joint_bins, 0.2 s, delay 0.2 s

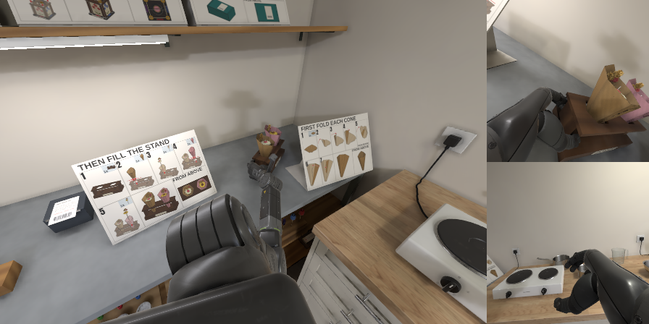R joints 85 108 -77 123 140 -25 1, 380 -339 373, 35 74 -58, 91 -10 41, 63, tips 15 8 125, 24 85 125, 6 85 125, -10 41 66, -22 39 60. L joints 22 9 67 82 -55 -35 116, 285 779 52, 57 71 -41, 78 -63 -1, 59, tips 14 -12 124, 23 -90 128, 6 -82 126, -10 -43 56, -22 -41 51. Torso joints 358. Base. Head 75 36. Camera 14 83 615, 20 78 -59, 97 -25 -1

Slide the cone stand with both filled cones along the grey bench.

128 128 128 128 128 128 128 166 128 128 128 128 128 128 128 128 128 128 128 128 128 128 128 130 130 128 124 125 129 130 117 128 128 128 128 128 128 128 128 128 128 128 128 128 128 128 128 128 128 128 128 128
